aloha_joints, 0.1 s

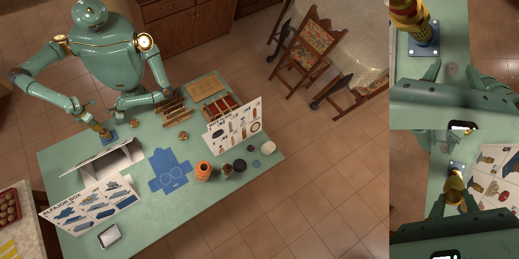R joints 112 27 -109 96 -104 93 -108, 477 -112 266, -1 0 -100, 57 82 -1, 42. L joints 51 23 -82 108 -152 67 -13, 362 -56 69, 12 -55 -82, -97 -23 1, 58. Torso joints 376. Base. Camera 1009 459 1303, -39 4 -92, 7 100 2
[0.892, 0.409, -1.435, 1.887, -2.660, 1.175, -0.225, 0.53, 1.947, 0.465, -1.898, 1.670, -1.807, 1.630, -1.892, 0.38, 0.376, 0.000, 0.000, 0.000]

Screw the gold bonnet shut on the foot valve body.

[0.892, 0.410, -1.435, 1.888, -2.660, 1.175, -0.224, 0.53, 1.939, 0.461, -1.897, 1.674, -1.812, 1.622, -1.879, 0.29, 0.377, 0.000, 0.000, 0.000]
